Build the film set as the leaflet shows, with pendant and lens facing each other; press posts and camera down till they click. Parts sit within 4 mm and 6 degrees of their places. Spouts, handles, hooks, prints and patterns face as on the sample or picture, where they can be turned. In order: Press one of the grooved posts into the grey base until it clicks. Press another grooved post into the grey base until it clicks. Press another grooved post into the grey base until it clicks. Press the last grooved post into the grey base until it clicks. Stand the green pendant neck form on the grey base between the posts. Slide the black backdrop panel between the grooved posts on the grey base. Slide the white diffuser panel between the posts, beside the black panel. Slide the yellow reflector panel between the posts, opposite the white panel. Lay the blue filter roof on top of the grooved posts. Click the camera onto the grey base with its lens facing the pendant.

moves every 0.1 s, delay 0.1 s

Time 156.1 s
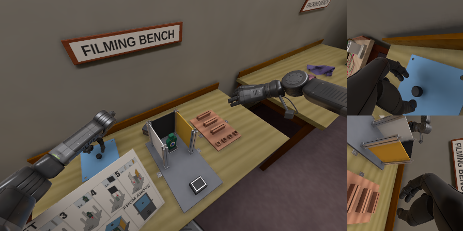C547 R573607372489579560401498485018t515530624i524563625m506564625r490540566l479539560e625555277 L400659339499597474600500497051t515486624i524420626m506420625r490460566l479461559e395604278 E498546

hold
hold
L500504498t500499500i500501500m500501500
L500510496t500495500i500505500m500505500
L500516494500499501500
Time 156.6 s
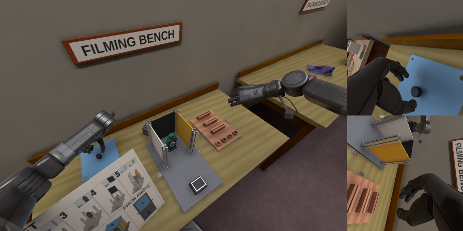C547 R573607372489579560401498485018t515530624i524563625m506564625r490540566l479539560e625555277 L400660339499597474600500497050t515486624i524420626m506420625r490460566l479461559e395604278 E498546

L500519494t500495500i500505500m500505500
L500517495t500496500i500506500m500505500
L500513497t500496500i500506500m500505500
L500507498t500496500i500506500m500505500
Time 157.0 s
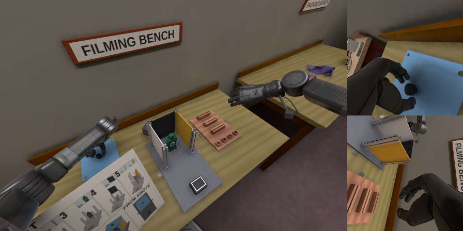C547 R573607372489579560401498485018t515530624i524563625m506564625r490540566l479539560e625555277 L400667337499597474600501498037t515480624i524428626m506427625r490460566l479461559e397607276 E498546

Lt500496500i500506500m500505500
Lt499496500i500506500m500505500
Lt499496500i500506500m500505500
Lt500496500i500506500m500505500
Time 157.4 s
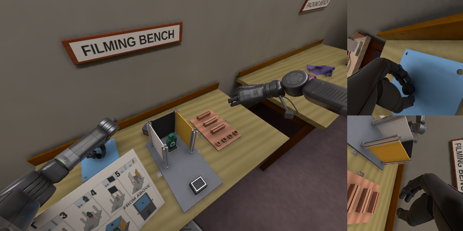C547 R573607372489579560401498485018t515530624i524563625m506564625r490540566l479539560e625555278 L400669337499597474600501497025t515475624i524435626m506434625r490460566l479461559e398608276 E498546

Lt500495500i500502500m500505500
Lt500498500m500505500
Lt500498499i499504499m500501499
Lt501493498i499507498m500503498r500499499
Lt501490498i499508498m500504498r500500497l501500497
hold
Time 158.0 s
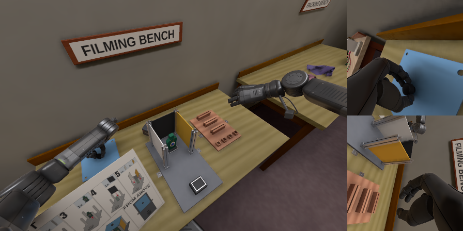C547 R573607372489579560401498485018t515530624i524563625m506564625r490540566l479539560e625555277 L400669337499597474600501497021t515473624i524438626m506437625r490460565l479461559e398608276 E498546

Lt501490498r500500497
Lr500500497l501500497
L499498499r500500497
L499493499
L499487499r500500497l500500498
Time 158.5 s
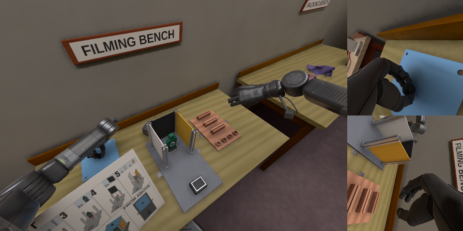C547 R573607372489579560401498485018t515530624i524563625m506564625r490540566l479539560e625555278 L400668337499597474600501497020t515473625i524438626m507437625r491460561l480461555e397608276 E498546

L500478500
L500471500e491489504
L500473500t501489497m499504498r499499498l500499499e489484506
L500481499t501487497i499508498m499505498e489482507
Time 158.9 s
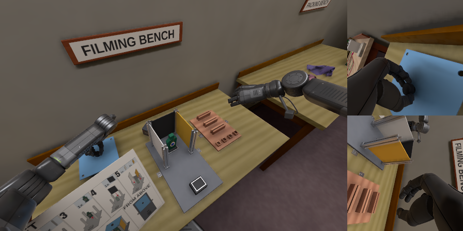C547 R573607372489579560401498485018t515530624i524563625m506564625r490540566l479539560e625555277 L400661337499597474600501497020t515473625i524438626m507437625r491460559l479461553e395605276 E498546

L500490499t501486496l500499499e494488505
Lr500499499l500499499
Li498508497
hold
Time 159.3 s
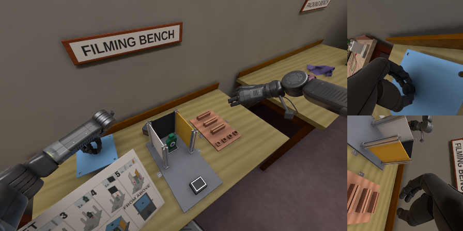C547 R573608372489579560401498485018t515530624i524563625m506564625r490540566l479539560e625556277 L400656337499597474600501497019t515472624i525438626m506438625r490459557l479460552e392600278 E498546

Lm500506498r500498499l500499499
hold
hold
L500499498
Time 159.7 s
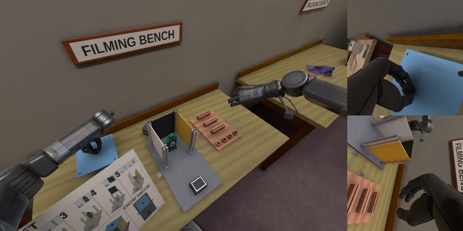C547 R573608372489579560401498485018t515530624i524563625m506564625r490540566l479539560e625556277 L400656337499597474600501497019t515472624i524438626m506438625r490457556l478458551e392600278 E498546

hold
hold
hold
L503489501500502500500e495488506
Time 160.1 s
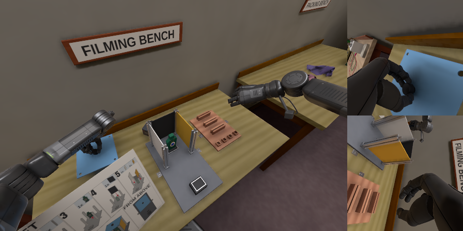C547 R573608372489579560401498485018t515530624i524563625m506564625r490540566l479539560e625555277 L400656337499597474600501497019t515472624i524438626m506438625r490457556l478458551e392600278 E498546

L509477503500506500500e490475512
L517464507500511500500e488463518
L524458508500514500500e492458521
L528455510500516500500e496458521
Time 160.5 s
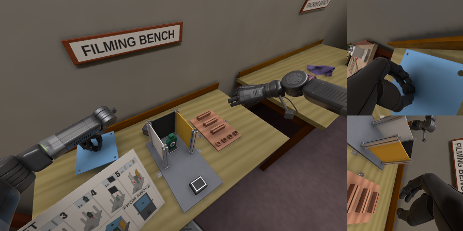C547 R573607372489579560401498485018t515530624i524563625m506564625r490540566l479539560e625555277 L404648338496597475599501489019t515472624i524438626m506438625r490457556l478458551e389591282 E498546

L531454510500518500500e501461521
L533458510500519500500e506466520
L535459511500519500500e509469519
L537462511500519499500e513469520
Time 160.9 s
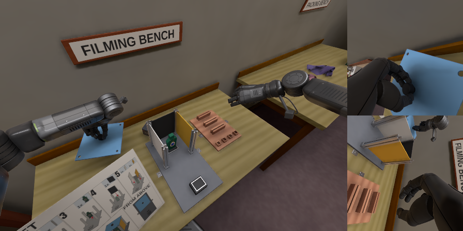C547 R573607372489579560401498485018t515530624i524563625m506564625r490540566l479539560e625555277 L418628343489597477592502461019t515472624i524438626m506438625r490457556l478458551e390572292 E498546

L538465511500518500500e515464520
L539468510501518500500e519461520
L542471510501519500500e521460518
Re500498501 L544476509500519499500e526459517
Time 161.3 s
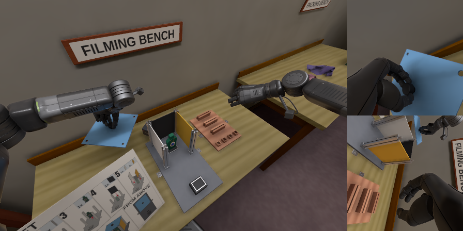C547 R573607372489579560401498485018t515530624i524563625m506564625r490540566l479539560e625555277 L432616348483597481580502441019t515472624i524438626m506438625r490457556l478458551e395561299 E498546

L546480509500518499500e528466516
Re500503500 L548485507500518500500e530479515
L551486506501519500500e530489514
L552493504501519499500e531495513
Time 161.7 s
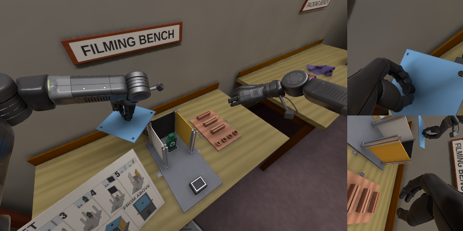C547 R573608372489579560401498485018t515530624i524563625m506564625r490540566l479539560e625555277 L454607352478597487559502419019t515472624i524438626m506438625r490457556l478458551e410546307 E498546

L553495502501518499500
L553498499501518499500
L553500496501519499500
L551503493501519500500e531503508
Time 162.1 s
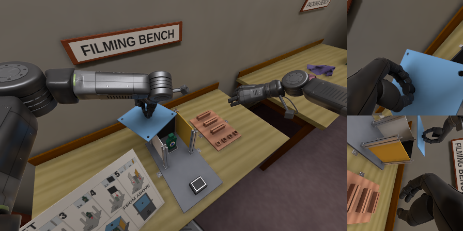C547 R573607372489579560401498485018t515530624i524563625m506564625r490540566l479539560e625555277 L474606354476597493538503408019t515472624i524438626m506438625r490457556l478458551e419546310 E498546

L548506492501518500500e528502506
L537507492501516499500e519507504
L524508493500513499500e511512503
L510508496500508499500e503508501
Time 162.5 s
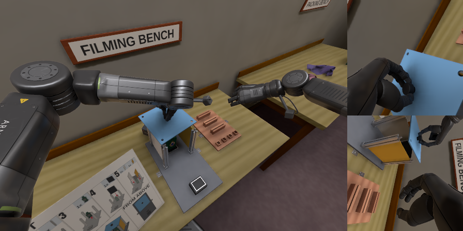C547 R572607372489579560401498485018t515530624i524563625m506564625r490540566l479539560e624555277 L495608351476597501511504401019t515472624i524438626m506438625r490457556l478458551e431549313 E498546

L503509498
L499508498
hold
hold
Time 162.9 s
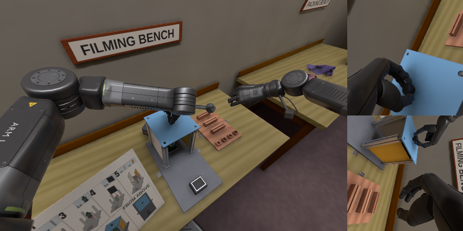C547 R573607372489579560401498485018t515530624i524563625m506564625r490540566l479539560e625555277 L497612350476597502506503400019t515472624i524438626m506438625r490457556l478458551e432550313 E498546

hold
hold
hold
L498498499
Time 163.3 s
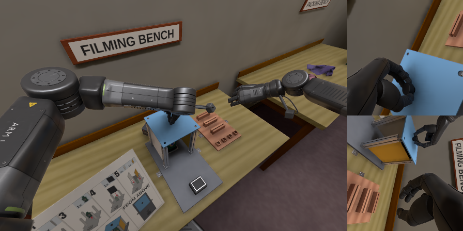C547 R573607372489579560401498485018t515530624i524563625m506564625r490540566l479539560e625555277 L497612350476597502506503400019t515472624i524438626m506438625r490457556l478458551e432550314 E498546

L498498499
L498498499
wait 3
L499499498
L499499496500501500500
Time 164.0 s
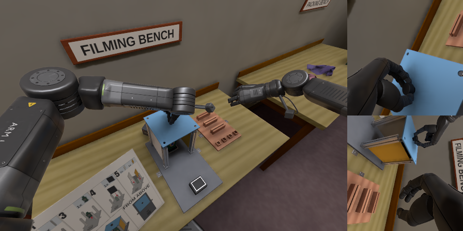C547 R573607372489579560401498485018t515530624i524563625m506564625r490540566l479539560e625555277 L496612351476597502506503400019t515472624i524438626m506438625r490457556l478458551e431550314 E498546

L498499495499501500500
L498499496
L499500497
L499503498
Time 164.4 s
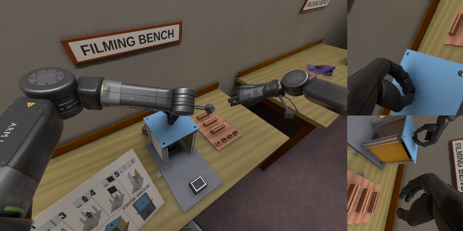C547 R573607372489579560401498485018t515530624i524563625m506564625r490540566l479539560e625555277 L496612349476597501505502400019t515472624i524438626m506438625r490457556l478458551e431550313 E498546

L499504498
L499504499
L499504499
L499504499
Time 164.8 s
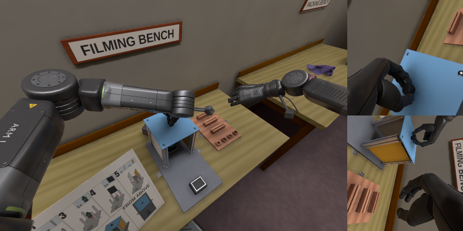C547 R573607372489579560401498485018t515530624i524563625m506564625r490540566l479539560e625555277 L496614349476597501505502400019t515472624i524438626m506438625r490457556l478458551e431551314 E498546

L499504499
L499503499
L499502499
hold
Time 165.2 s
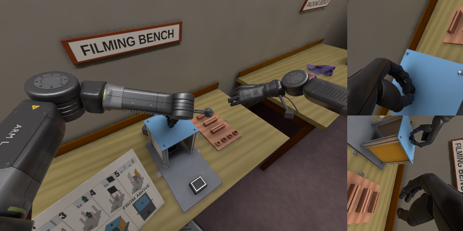C547 R573607372489579560401498485018t515530624i524563625m506564625r490540566l479539560e625555277 L496616349476597501505502400019t515472624i524438626m506438625r490457556l478458551e431553314 E498546

hold
L499500499t501493499i499504499m500503499
L499501499t500501500i500501500m500501500
Li500499500m500499500
Lt500501500i500498500m500498500
Lt500501500i500497500m500497500
L499498498t500502500i500497500m500497500
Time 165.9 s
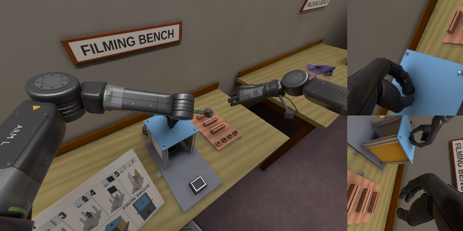C547 R573607372489579560401498485018t515530624i524563625m506564625r490540566l479539560e625555277 L496617349476597501505502400023t514474624i524436626m506436625r490457556l478458551e431553314 E498546

L501489499t501509500i500490500m500491500r500500503l500501503
L503480499500501500500t501513500i500486500m500486500r500501504
L503481499500505501500t501516500i500482500m500482500r500502507l501502506
L501487499500510502500t500517500i499482500m500482500l500501503
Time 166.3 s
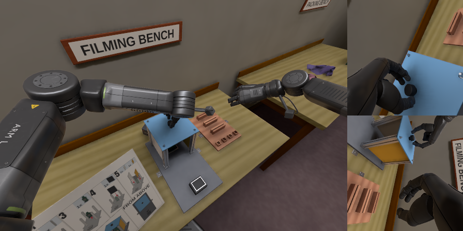C547 R573607372489579560401498485018t515530624i524563625m506564625r490540566l479539560e625555277 L497612349476597501504502400044t515484625i524425626m506425626r490458559l478459553e431550314 E498546

L500492499500514503500t500518500i499482500m500482500r500500504
L499494500501517504500t500511500r500500502l500500502e492490498
L497494501501518504500i500494499r500500502
L496495501501518504500
